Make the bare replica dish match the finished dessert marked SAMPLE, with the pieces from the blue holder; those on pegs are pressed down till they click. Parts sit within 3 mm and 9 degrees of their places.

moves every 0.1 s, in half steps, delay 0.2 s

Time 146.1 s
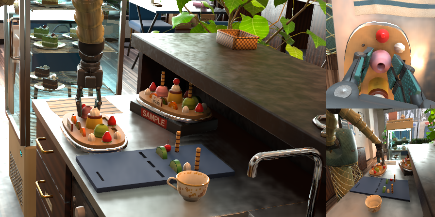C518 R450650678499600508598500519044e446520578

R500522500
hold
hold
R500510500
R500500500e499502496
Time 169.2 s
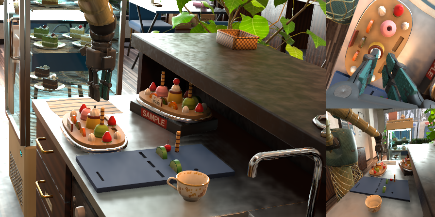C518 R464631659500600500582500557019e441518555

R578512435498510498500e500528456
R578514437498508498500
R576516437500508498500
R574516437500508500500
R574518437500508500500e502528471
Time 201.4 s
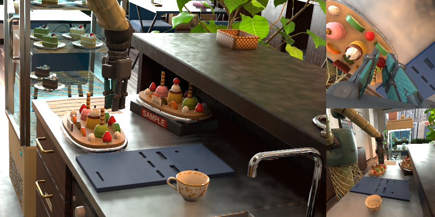C518 R472633652501600499578499438018e434506563

R449494527e491484521
R470506516
R485514508
hold
hold
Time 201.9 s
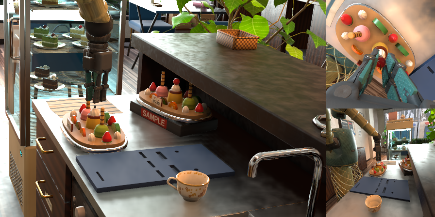C518 R458632660501600499578499438018e431499570

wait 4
R500500500
hold
R500502500
hold
hold
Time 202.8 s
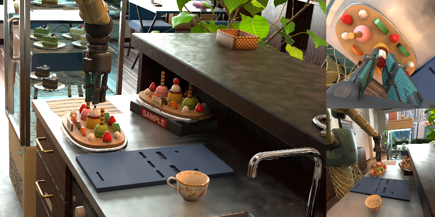C518 R458633660500600499578499438018e431500571

hold
R500502500
R500506500
R500510500
R500514500
R498516500
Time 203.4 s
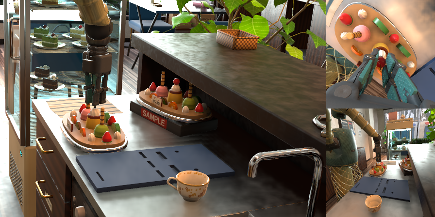C518 R458634660500600499578499438018e432500571

R500518502
R500516502
R500520500
hold
hold
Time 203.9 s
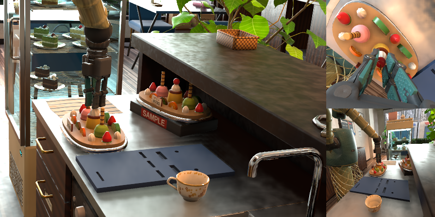C518 R458636660501600499578499437018e432500573

R500508500
R500498500
R500496500
hold
hold
R500496502500500500515
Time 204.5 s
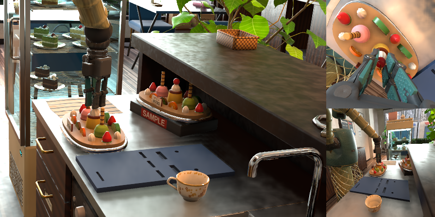C518 R458636660501600500578499438018e432500573

Re503504494
hold
hold
hold
R498498500
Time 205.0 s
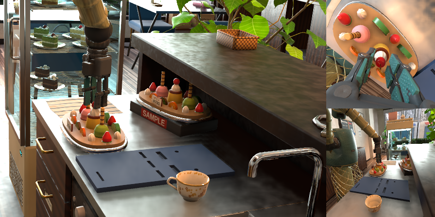C518 R458636660501600500578499437034e432501572

R500492500
R500480500
R497464494500504500500
R496446486500508500500
R494442475500516500500e466474458
R490450459500524500500
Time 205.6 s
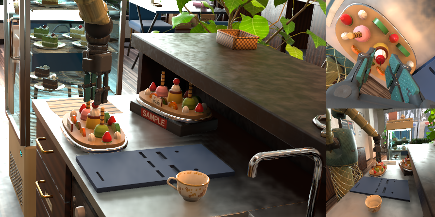C518 R458631659501600500577499437034e430499570

R489464449500528502536
R488474445500532502500
R488484443498532500500
R488486443498532500500e463478463
R486486445498534500500e464482460
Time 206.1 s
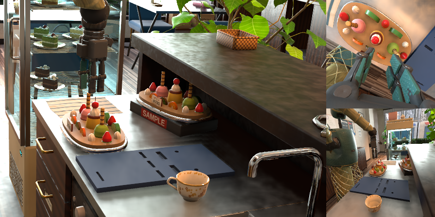C518 R455619648500600500561500421048e419491557

R488486443500534500500
R488488445500532500500
R489488447498530500500
R490490457498524500500
R494494473498516500500
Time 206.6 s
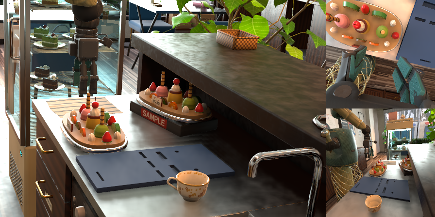C518 R451615630501600500530500405070e406484545

R498498486498510502500
R499498496
R500500500500500500500
hold
hold
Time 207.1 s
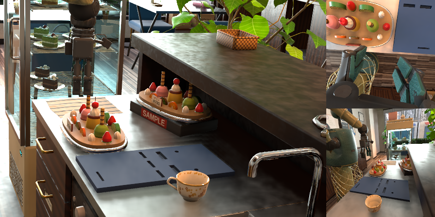C518 R450614625500600500519500402070e403483543

hold
hold
hold
hold
hold
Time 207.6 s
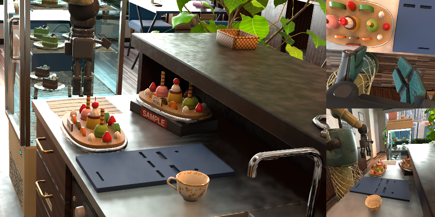C518 R450614625500600500519500402070e403483543

hold
hold
hold
hold
hold
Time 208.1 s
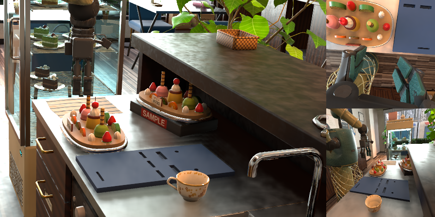C518 R450614625500600500519500402070e403483543

done
